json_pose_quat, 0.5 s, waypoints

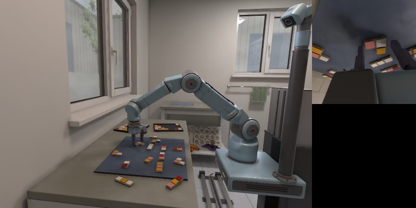R 659 82 34, 0 0 -100, -48 -88 0, 57. Base. Camera 413 978 386, 14 -98 -15, -99 -14 1
{"arm": {"position": [0.659, 0.082, 0.034], "rotation": [0.002, -0.968, 0.249, 0.001], "gripper": 0.057}, "base": [0.000, 0.000, 0.000]}

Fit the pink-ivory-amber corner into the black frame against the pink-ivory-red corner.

{"arm": {"position": [0.659, 0.082, 0.026], "rotation": [0.001, -0.969, 0.249, 0.001], "gripper": 0.044}}
